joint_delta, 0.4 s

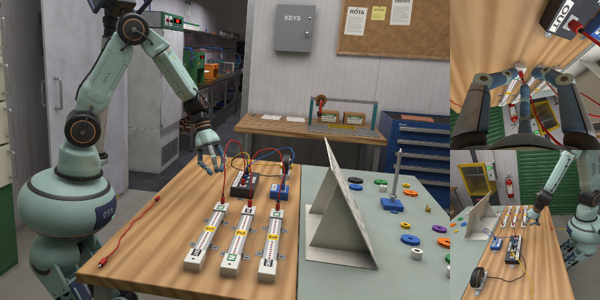R joints -31 14 124 -57 36 86, 421 137 121, 41 -26 -88, 90 -8 44, 28, tips 0 -22 147, 19 11 147, -19 11 146. Torso joints 276. Base. Camera 754 -1245 561, -21 95 -25, 97 23 5

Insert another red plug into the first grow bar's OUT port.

R618444561593496093501t500500501i500500500m500500500 B500500500
